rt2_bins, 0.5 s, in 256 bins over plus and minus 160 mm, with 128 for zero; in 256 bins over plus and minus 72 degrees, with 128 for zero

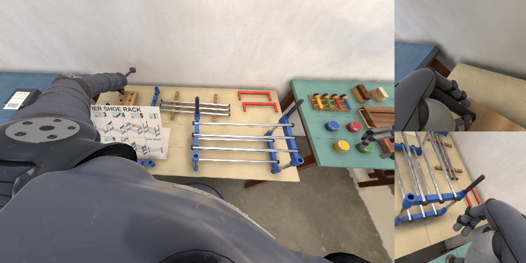R 470 -400 343, 0 0 -100, 42 91 0, 36, tips 15 21 124, 24 72 126, 6 72 125, -10 40 66, -21 39 60. L 482 734 63, 7 15 -99, -17 -97 -16, 10, tips 15 -33 124, 24 -57 125, 6 -59 125, -10 -40 63, -21 -40 56. Base. Head 25 63. Camera 107 27 751, 41 19 -89, 42 -91 0

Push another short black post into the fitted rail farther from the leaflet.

0 128 128 128 128 128 128 160 128 128 128 128 128 128 128 128 128 128 128 128 128 128 128 128 128 134 128 128 128 255 128 127 128 127 130 127 128 129 128 128 128 126 128 127 126 128 128 128 128 128
